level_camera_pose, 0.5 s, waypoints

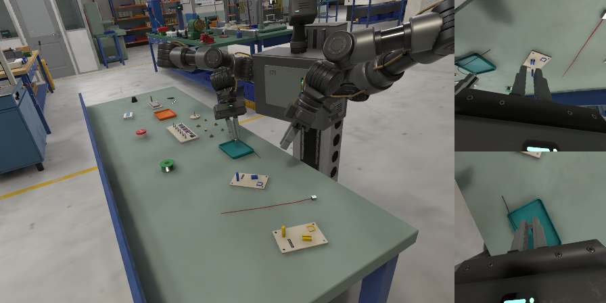R -16 439 928, 12 87 -49, -97 0 -25, 10. L 130 390 743, -50 87 -1, -11 -8 -99, 15. Base. Camera 501, -5 47 88, 99 10 0
R496610482512587451403500475010 L532598436450587499489492401015 B500500500

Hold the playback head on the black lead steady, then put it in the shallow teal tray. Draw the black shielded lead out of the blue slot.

R496612482511587451403499476008
